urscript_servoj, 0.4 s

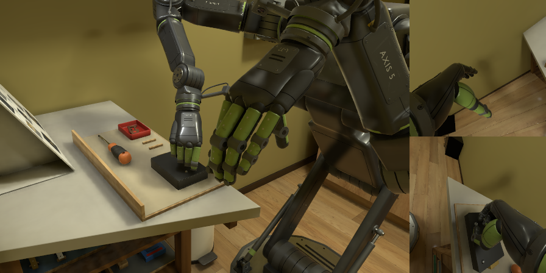R joints 103 44 -129 119 -124 26 -139, 418 -98 33, 0 0 -100, 59 81 0, 5, tips 18 33 106, 18 61 108, 7 44 74, -10 40 66, -22 39 59. L joints 63 23 -19 98 31 -115 22, 558 225 265, 0 0 -100, -100 0 0, 96, tips 15 12 123, 21 -106 124, 4 -106 125, -13 -107 122, -28 -104 102. Torso joints 399. Base. Camera 833 483 470, -55 -71 -44, -80 60 2
servoj([1.8027, 0.7616, -2.2529, 2.0773, -2.1596, 0.4612, -2.4257]) # right
rq_move(242) # right
set_thumb([0.018, 0.033, 0.106]) # right
set_index([0.018, 0.061, 0.108]) # right
set_middle([0.007, 0.044, 0.074]) # right
set_ring([-0.010, 0.040, 0.066]) # right
set_little([-0.022, 0.039, 0.059]) # right
servoj([1.1023, 0.3929, -0.3231, 1.7155, 0.5403, -2.0101, 0.3915]) # left
rq_move(0) # left
set_thumb([0.015, 0.012, 0.123]) # left
set_index([0.021, -0.106, 0.124]) # left
set_middle([0.004, -0.106, 0.125]) # left
set_ring([-0.013, -0.107, 0.122]) # left
set_little([-0.028, -0.104, 0.102]) # left
set_torso([0.399])
set_base([0.000, 0.000, 0.0000])

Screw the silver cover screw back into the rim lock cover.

servoj([1.7875, 0.7713, -2.2437, 2.0832, -2.1902, 0.4671, -2.4130]) # right
rq_move(255) # right
set_thumb([0.018, 0.038, 0.106]) # right
set_index([0.019, 0.053, 0.108]) # right
set_ring([-0.010, 0.040, 0.065]) # right
set_base([0.000, 0.000, 0.0001])
